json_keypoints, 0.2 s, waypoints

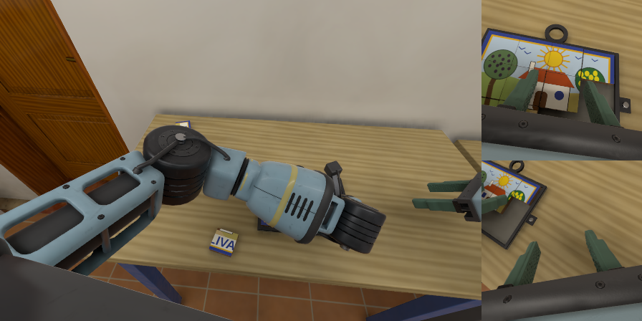R 540 -323 107, 41 51 -76, 77 -64 -1, 64. L 530 -92 40, 72 16 -68, 15 -99 -8, 64. Base. Head 14 47. Camera 168 19 520, 66 16 -73, 24 -97 0
{"right": {"points": [490.2, -383.8, 197.6, 507.6, -296.1, 107.3, 571.7, -349.8, 106.2]}, "left": {"points": [443.8, -111.5, 121.4, 536.3, -133.4, 37.0, 523.8, -50.9, 43.4]}, "base": [0.0, 0.0, 0.000], "head": [0.240, 0.819]}

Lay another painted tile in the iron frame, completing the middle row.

{"right": {"points": [490.4, -383.9, 197.7, 507.8, -296.3, 107.3, 571.9, -350.0, 106.2]}, "left": {"points": [443.0, -102.3, 142.0, 535.8, -118.9, 56.9, 518.5, -37.3, 63.2]}, "base": [-0.1, 0.0, 0.000]}
